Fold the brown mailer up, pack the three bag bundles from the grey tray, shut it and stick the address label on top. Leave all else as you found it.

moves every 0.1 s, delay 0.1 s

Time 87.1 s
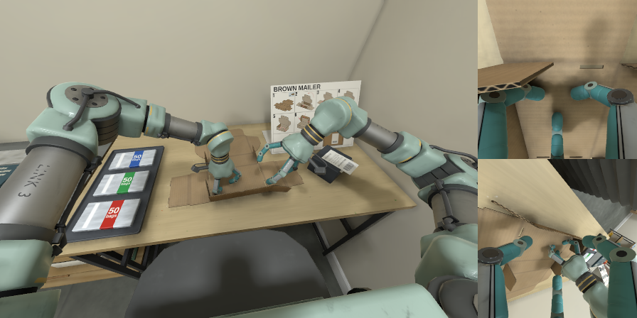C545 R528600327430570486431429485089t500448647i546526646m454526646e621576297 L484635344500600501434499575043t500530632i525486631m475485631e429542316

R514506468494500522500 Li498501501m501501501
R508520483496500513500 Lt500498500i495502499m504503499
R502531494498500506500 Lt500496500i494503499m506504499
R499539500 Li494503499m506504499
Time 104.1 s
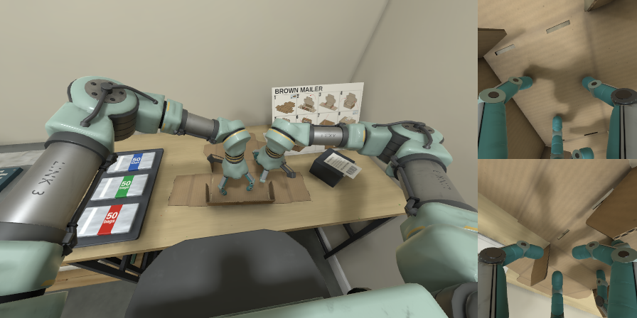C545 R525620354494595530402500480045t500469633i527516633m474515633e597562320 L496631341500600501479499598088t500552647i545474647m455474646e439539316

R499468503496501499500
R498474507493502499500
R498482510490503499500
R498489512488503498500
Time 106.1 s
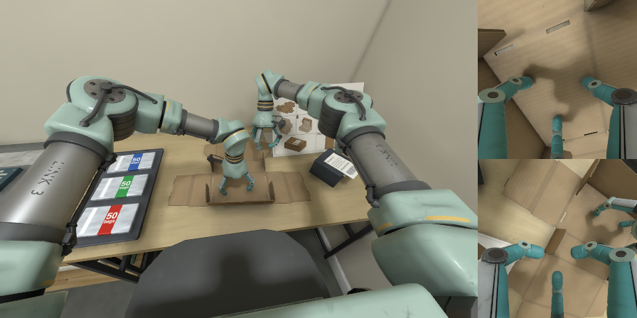C545 R525611372501594466400500496045t500470633i526515633m474515633e560550332 L496631341500600501479499598089t500552647i545474646m455474647e439539316

R499510498
R499519497
R500525497
R500527497
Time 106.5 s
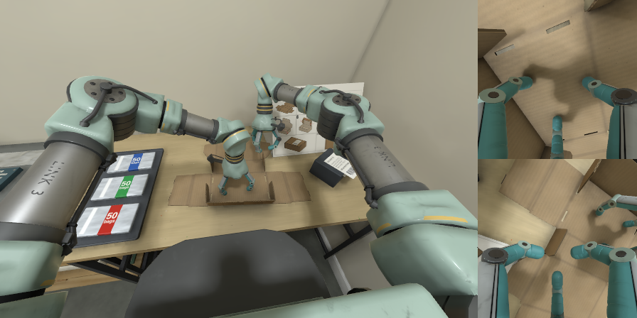C545 R524617372501594466400500496045t500470633i526515633m474515633e560554332 L496631341500600501479499598088t500552647i545474647m455474647e439539316

R500526498 Li499503501
R501523498
R503514499 Lm499501500
R505505499
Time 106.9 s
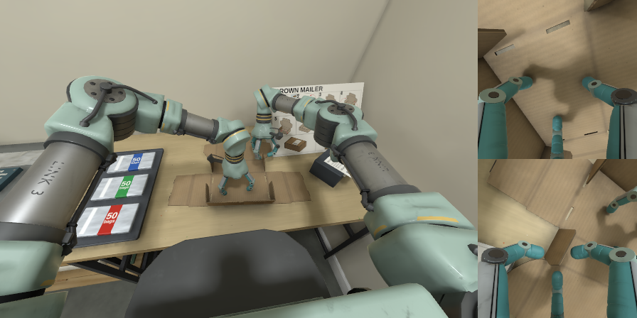C545 R525625372501594466400500496045t500470633i526515633m474515633e560559332 L496631341500600501479499598088t500552647i545474647m455474647e439539316

hold
hold
R500499498
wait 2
Rt500514500i494497503m506497503
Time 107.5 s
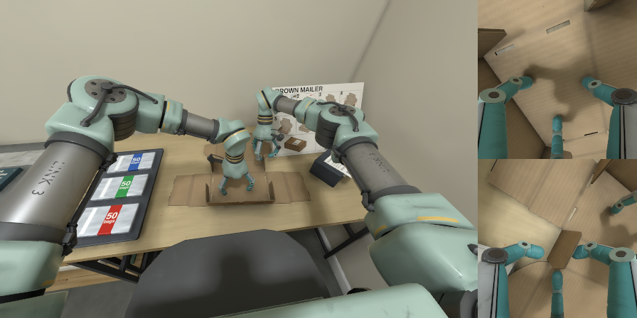C545 R526625372501594466400500496045t500470633i526515633m474515633e561559331 L496631341500600501479499598088t500552647i545474647m455474646e439539316

Rt500507507
Rt500509505i494497503m506497503
Rt500511502i494496502m506496502
Rt500514499i494496502m506496502
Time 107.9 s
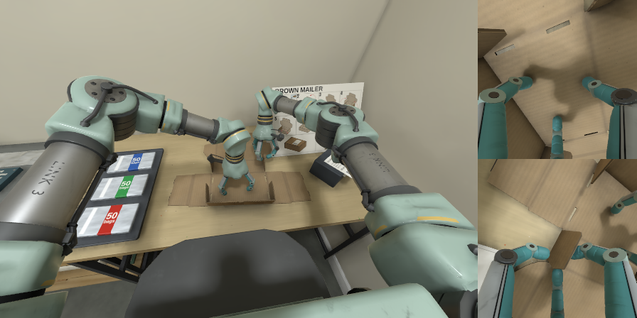C545 R526625372501594466400500496027t500481638i520512636m480512637e561559331 L496631341500600501479499598088t500552647i545474647m455474646e439539316

Rt500515498i494496502m506496502
Rt500515496i494496501m506496501 Li499502501
Rt500515494i494496501m506496501
Rt500517490i494495501m506496501
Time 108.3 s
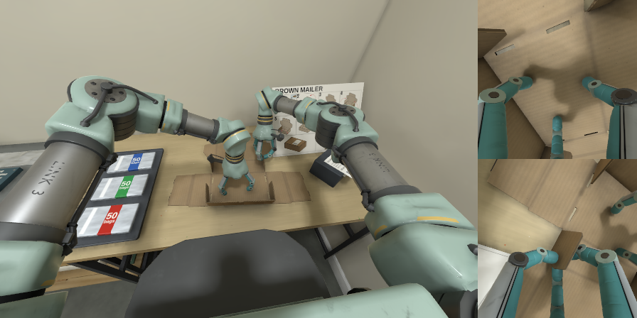C545 R526625372501594466400500496012t500495638i515511639m485509639e561559332 L496631341500600501479499598088t500552647i545474647m455474646e439539316

Rt500518488i496493501m506495501
Rt500518488i497489501m505493501
Rt500518488i499486501m503491501 Lm499502501
Rt500517489i499486501m502488501
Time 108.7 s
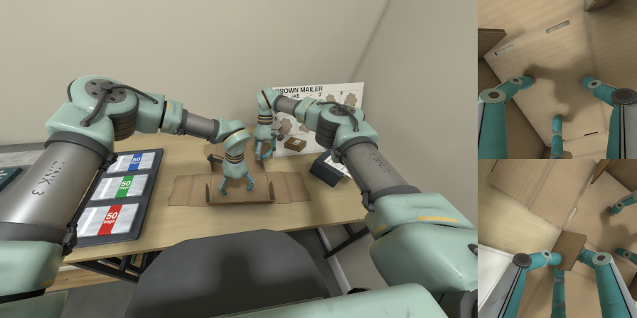C545 R526625372501594466400500497008t500500638i513513644m487511644e561559332 L496631341500600501479499598089t500552647i545474647m455474647e439539316

Rt500515492i499486501m501486500
hold
L499504500i499502500
L499503500m499502500
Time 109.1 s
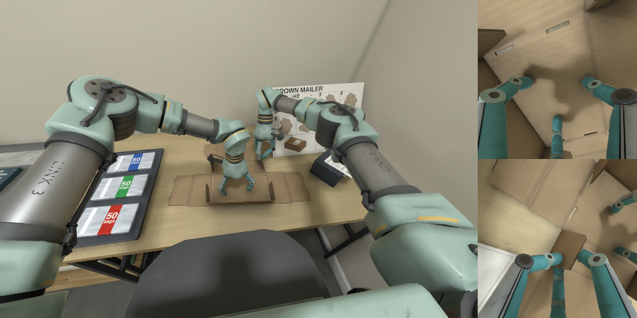C545 R526625372501594466400500497008t500500640i514513648m486510647e561559332 L496631341500600501480499598088t500552647i545474647m455474647e439539316

L499501500
L499499500
L499497499
L499494499
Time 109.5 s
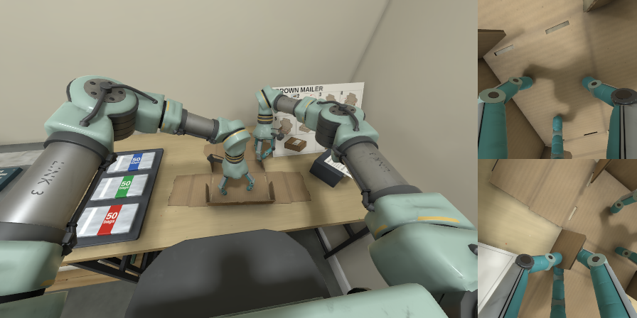C546 R526625372501594466400500497008t500500640i514513648m487510648e561558331 L496631340500600501480499598088t500552647i545475647m454475647e439538316

R499501497 L499492498i500501500
R498501497499498500500 L499491499i501499500m501499500
R496501498499497500500 L499492499
R493501499500496500500 L499492499
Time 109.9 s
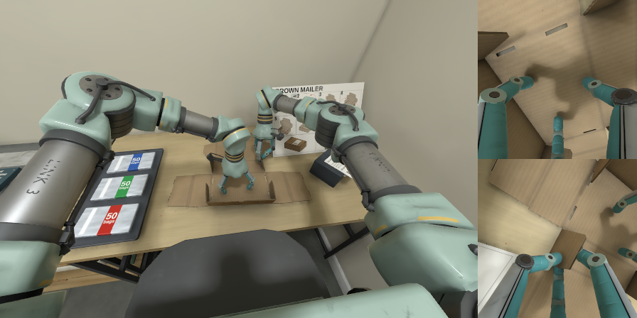C546 R525625372502594466400500496008t500500641i514513648m487510648e560558331 L496629340500600502480498598088t500552647i545475647m454475647e439537315

R491501500500496500500t500499502 L499492499
R491501500500495500500t500500503 L499492498i500499500
R491501499500495500500t500502502 L499493497
R491501500500495500500t500506500i496489497 L499495495500501500500
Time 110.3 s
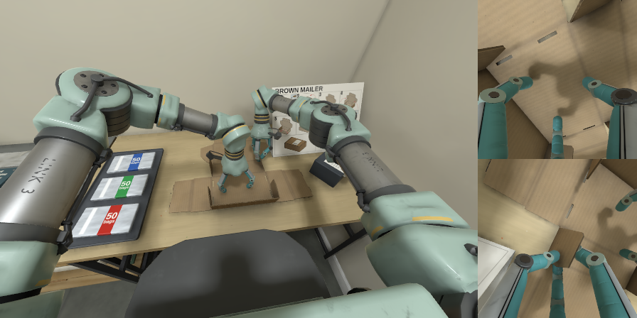C545 R523625373504594466401500490009t500493646i515509648m487506647e555558332 L496626340500600502479498598088t500552647i545474647m454474647e438535315

R491501500500495500500t500511497i494490497m503491497 L499496491500503500500
R493501499t500515494i493490496 L499497487500504500500
R494501498500497500500 L498498487500504500500
L499499491
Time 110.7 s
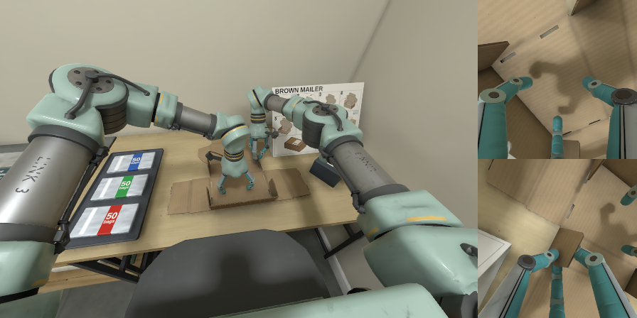C545 R521625373505594466401501486009t500495647i514510649m487507648e551558332 L496625337500600502483498599088t500552647i545474647m454474647e437534315

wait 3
L499499499
hold
L498499499
L498499499
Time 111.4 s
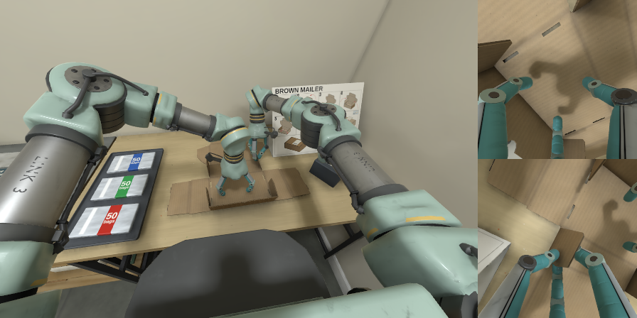C545 R520625373506594466401501486009t500495647i514510649m487508648e551558332 L496626336500600502484498599088t500552647i545474647m454474647e437534315

L498499499
hold
hold
L502503498
L504508497499500500500
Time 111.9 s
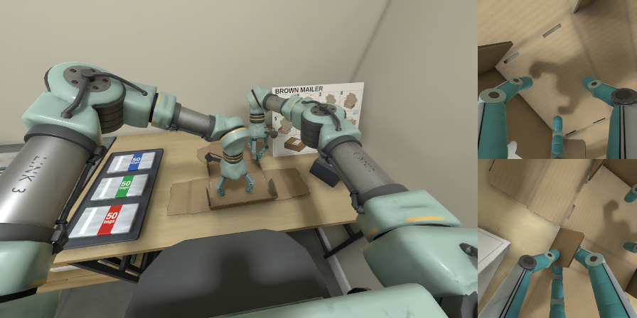C545 R520625373506594466401501486009t500495647i514510649m487508648e551558332 L495626336500600502484498599088t500552647i545474647m454474647e437534315

L506514496
L505517497498499500500
L503519497
L501518498
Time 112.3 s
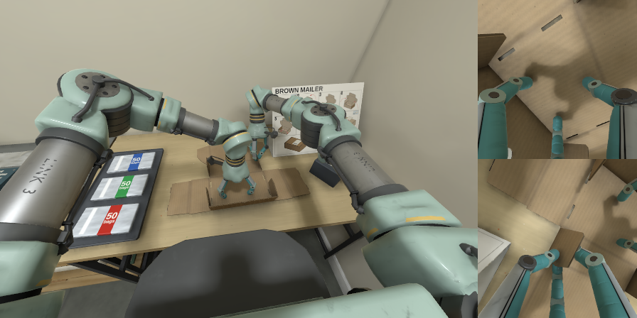C545 R520625373506594466401501486009t500495647i514510649m487508648e550558332 L497631335500600500484500599088t500552647i545474647m454474647e439538316

L499513498
L499513498m499500501
hold
hold
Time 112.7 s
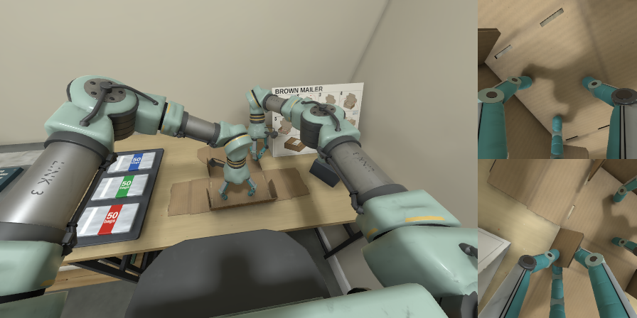C545 R520625374506594467401501486009t500495647i514510649m487508648e550559332 L498631336500600500483500599089t500552647i546474646m456474646e439539317

R499501497502498502500 Lm498500501
R500499495505497503500
R501497492510497504500 Li498500502m498500502
R501495489514499504500 Li498501502
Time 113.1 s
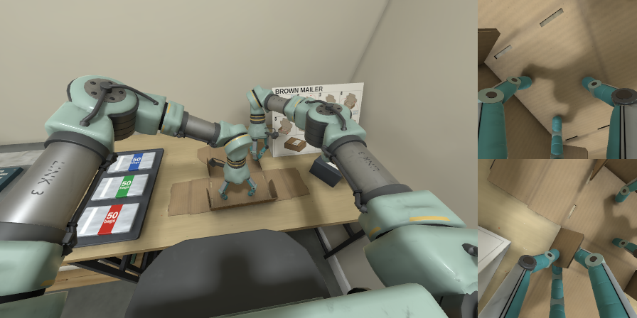C545 R521624373505596474401500483008t500495647i513510648m486507648e557557332 L498631336500600500483500599089t500552647i546473646m456473646e440539316

R501494487518499504500 Lt500501500
R502494485520500505500 Lm497501502
R503494484522500505500 Li497501502
R504495483522500505500
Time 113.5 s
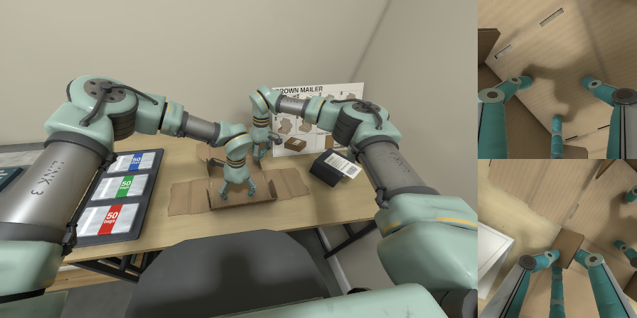C545 R521621370501600496401500483008t500495647i512510648m486508648e576557329 L498631336500600499483501599089t500552646i546474646m456474646e439539316

R504495483522500505500
R504496483521500505500 Lm496500502
R505497482519500504500
R505498482515500503500
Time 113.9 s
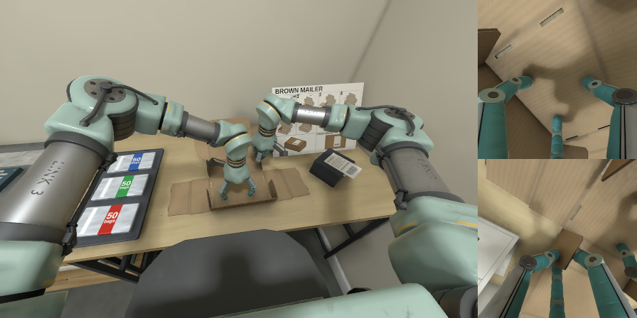C545 R523619366496597522401499483008t500495647i511510648m485508648e589558325 L498631336500600499483501599088t500553646i546474647m456474647e439539316

R504499486509500502500
R502501492504500501500 Li497500501
Lm495499501
Lt500500501i496500502
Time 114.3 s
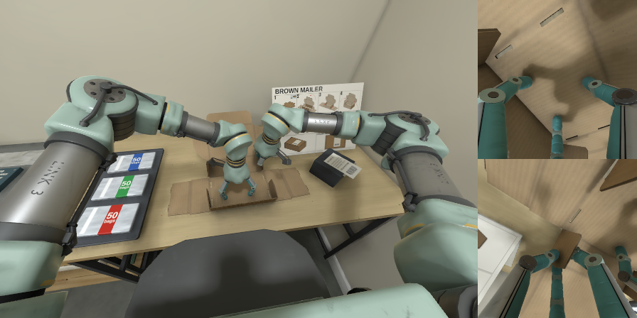C545 R523619364494595531401499483008t500495647i511509648m485508648e593559323 L498631336501600499483501599088t500553646i546474646m456474647e439539317

hold
R501502496
R502501492
R504501488 Li496500501m494499501
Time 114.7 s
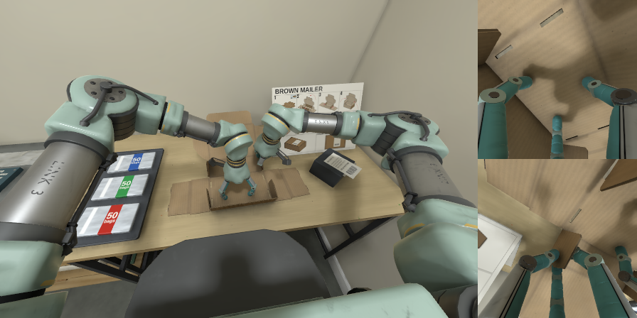C545 R524619363494595531401499483008t500495647i511509648m485508648e593559323 L498631336500600499483501599088t500552647i546474647m455474647e439539317

R506502484
R507503481 Li496501501
R507504480 Lt500501500
R507506480
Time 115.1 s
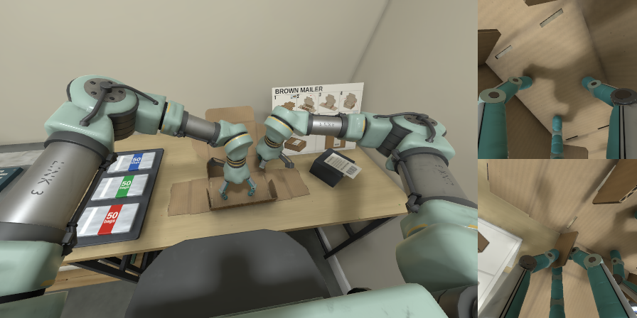C545 R525619359493595532402499483007t500495647i510509648m486508648e596559321 L498631336500600499484501599088t500552647i546474647m455474647e439539317

R506507482
R504508483 Li496501501m494499501
R503509485
R503510487 Lm493499501
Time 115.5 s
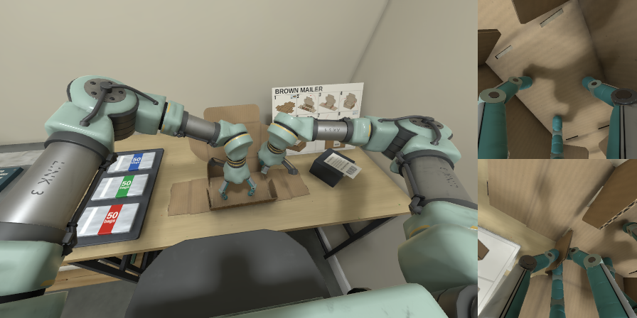C545 R527621354493595531402499483006t500495647i510509647m487508648e599560320 L498631336500600499484501599088t500552647i546474647m455474647e439539317

R503513490e501503499 Li496501500
R502516493e502505499 Lt500500499
R502520495e500511499 Lm493498500
R502523497e499515499
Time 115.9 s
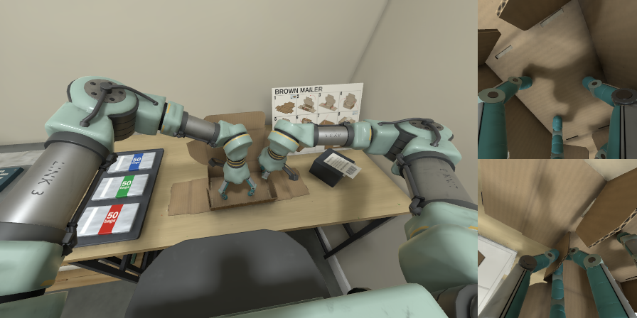C545 R527624352493595531402499483005t500495647i509509647m488508647e599562320 L498632336501600499484501599088t500553646i545474646m455475646e439539317

R502525499 L500513499501500501500i496500501
R502526499
R501524499 Lt500500501i496500502m494497502
R501521498
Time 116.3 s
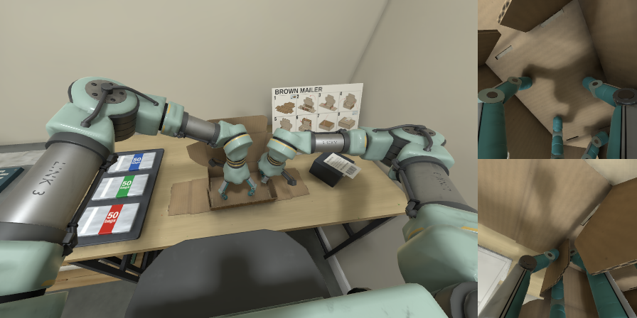C545 R527630351493595531402499483004t500495647i506508645m488508647e599566320 L498632336500600499484501599089t500553646i545474646m454474646e439539317

R501516498 Lt500500501
Rt500505494i501490498
Rt500503494i498490497
R502512499t500502494i496490497
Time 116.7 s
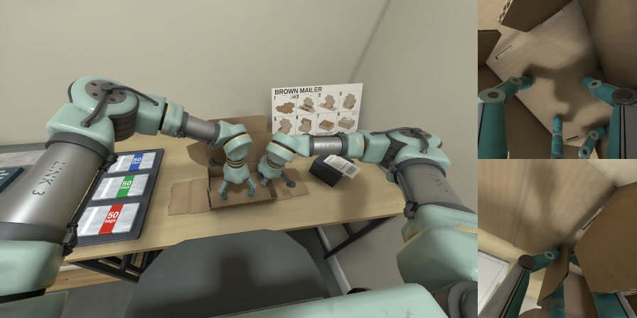C545 R527632352493595532402499483004t500493645i506508645m488507647e599567320 L498632337500600499484501599088t500552647i545474646m455474646e439539318

Rt500508491i495490496
Rt500512491i495491496 Lm493497501
hold
R503508498 Lt500493500i493504501m504502501
R502510498 Lt500488496i489507496m510506496
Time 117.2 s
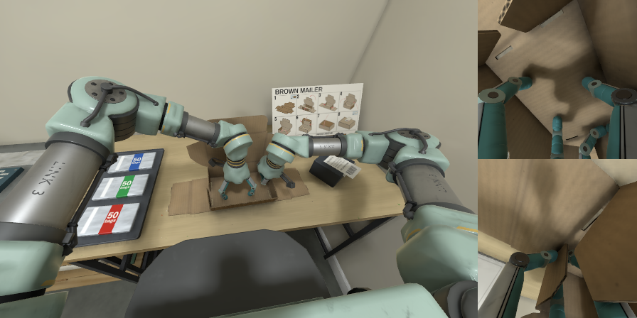C545 R527632352493595531402499482002t500493642i503506644m488506647e599567320 L498632336500600499484501599088t500552647i545473646m455474646e439539317

R502511498 L500509498
L499499498t500488493i489506496m511506495
L499484498t500488491i488507491m513507491
L499465497t500488492i493503498m508504498
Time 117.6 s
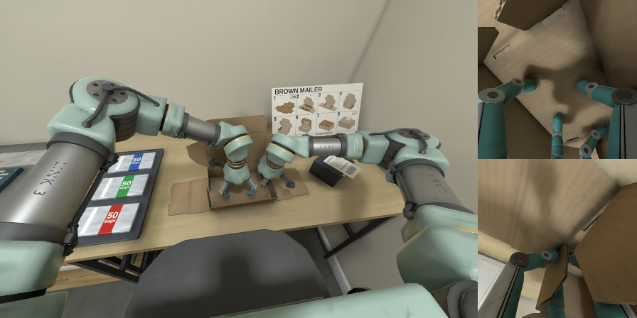C545 R527632351493595531402499482002t500493642i503506643m488506646e599567319 L498632336500600500484500599065t500539641i536479642m463479642e439538317

L500451496t500488497i486508495m514508496
L497447496500498500500t500505504i499500498m501500498
L492453496500493499500t500505500i499501494m501501494
L480465495500484499500t500505497i502499495m498499495
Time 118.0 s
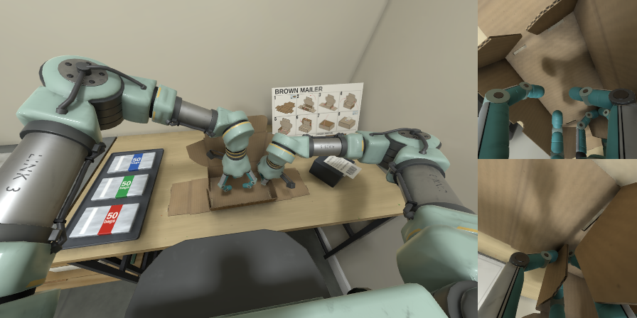C545 R527632351493595532402499482002t500493642i503506643m488506646e599567319 L497614334500600500481500598048t500534638i527484636m473484636e436527313

R502511498 L470477494499476498500t500499495i499501497m501501497
L461486493499470498500t500497497e460488487
L457490493499467497500t500496499i496502498m503502498
L456491493499466497500t500492498i489506495m510506495
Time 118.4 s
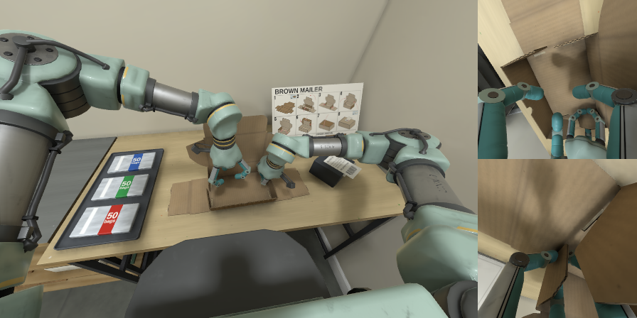C545 R527632351493595531402499482002t500493642i503506643m488506646e599567319 L487608333502600500455501589046t500532633i526485633m473485633e423521309

L456492493499466497500t500499500i499500500m501500500
L458495493498465496500t500501500i503498502m498498502
L459499494498465496500
L462503495497466496500
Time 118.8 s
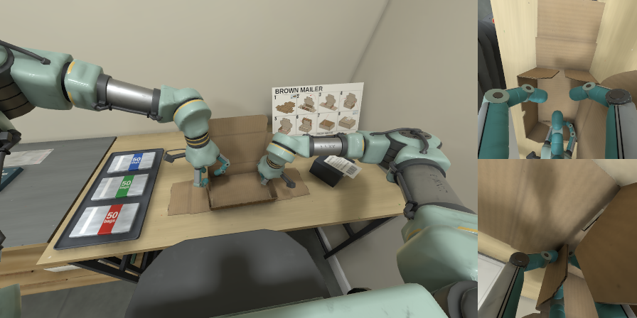C545 R527632351493595531402499482002t500493642i503506643m488506646e599567319 L472606330507600501423505563041t500530633i524486632m476486632e407521302

L464506497497467496500
L466509498497467495500m499500500
L466510498497467495500
L467512497496468495500e467514481
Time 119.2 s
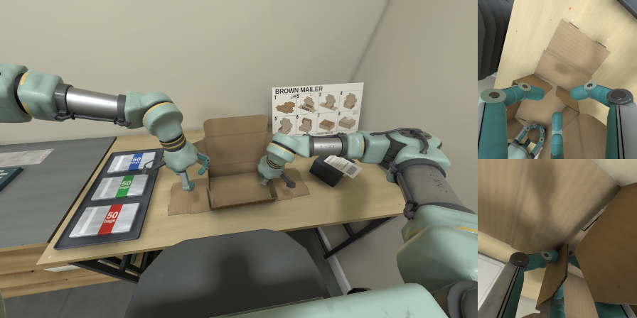C545 R527632351493595531402499482002t500493642i503506643m488506646e599567319 L458608329513599501403512522044t500530633i526485633m474485633e393525296

L467514497496470495500e468515480
L468521498497474495500e472517482
L468530497498480497500e473525484
L469542496499488498500e479529489
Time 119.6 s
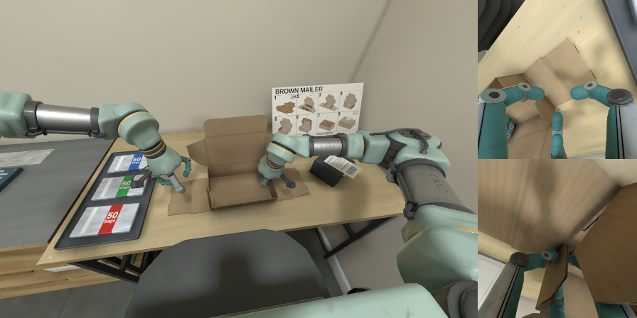C545 R527632351493595532402499482002t500493642i503506643m488506646e599567319 L447616328518598503402518489044t500530633i526485633m474485633e383531289

L474544496
L484531497500498500500
hold
hold
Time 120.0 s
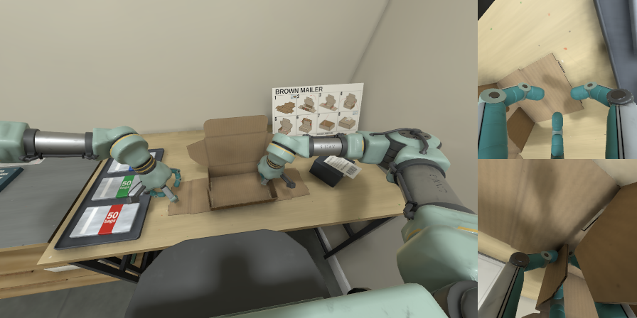C545 R527632351493595531402499482002t500493642i503506643m488506646e600567319 L440627327519598503403519484044t500530633i526485633m474485633e379539287

hold
hold
hold
L502499501
hold
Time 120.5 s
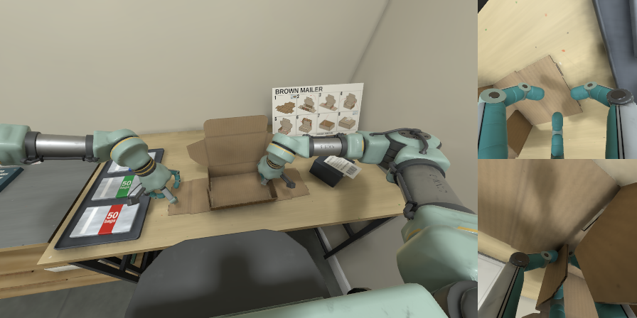C545 R527632351493595531402499482002t500493642i503506643m488506646e599567319 L440627327519598503403519484044t500530633i526485633m474485633e379539287

hold
hold
L501500500
L501505500
L501510501
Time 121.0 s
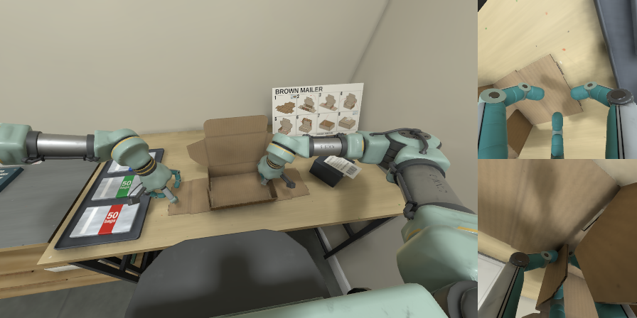C545 R527632351493595531402499482002t500493642i503506643m488506646e599567319 L440628328519598503403519484044t500530633i526485633m474485633e379539288

L501515501
L501516501
L501514501
L502511500
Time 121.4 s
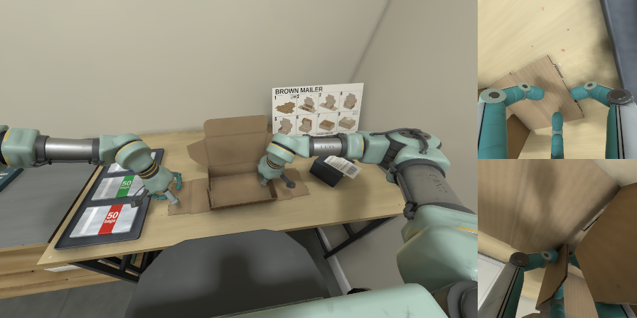C545 R527632351493595531402499482002t500493642i503506643m488506646e599567319 L440633328519598503403519484044t500530633i526485633m474485633e380543289

L504506501
L507502501500500499500
L508499501501500495500
L507498501502500490500
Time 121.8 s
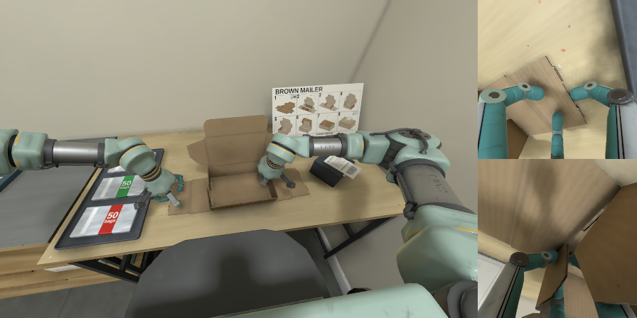C545 R527632351493595532402499482002t500493642i503506643m488506646e599567319 L442635328519598503403519484044t500530632i526485633m474485633e380544290

L506496500502500485500
L506495500503501483500
L505497500502501486500t500497500
hold
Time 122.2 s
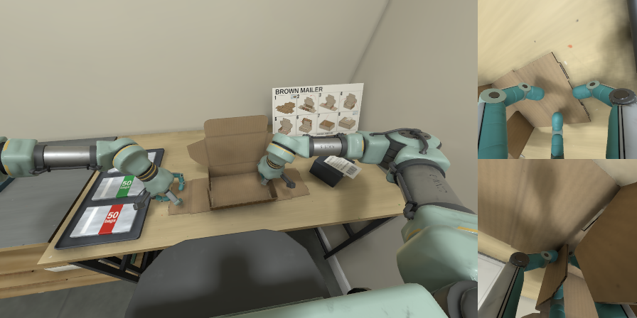C545 R527632352494595532402499483002t500493642i503506643m488506646e600567319 L443633329534594506407534485047t500535634i526485633m474485633e374548284

Lt500493499
L506502500t500492499
L506501500t500491498
L506499500
